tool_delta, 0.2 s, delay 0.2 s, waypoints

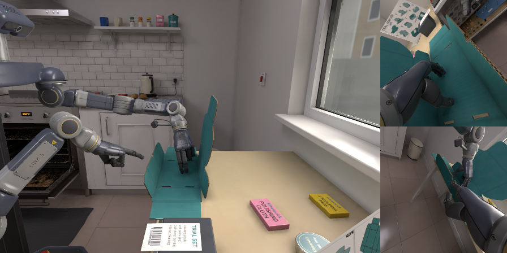R -253 356 703, 7 100 7, 71 -10 70, 51, tips 28 83 87, 27 145 95, 5 154 101, -9 38 58, -21 38 54. L -24 392 846, 17 99 1, -11 1 99, 70, tips 15 -4 125, 24 -89 125, 6 -89 125, -10 -40 66, -21 -39 60. Base. Camera 1231, 0 26 97, 100 -1 0

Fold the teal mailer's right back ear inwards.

R429446474509500499499i500501499m500500500r500499500l501500500 L504502508497501502499t500500500i503502500m500499500r500501500l500501499 B500500500
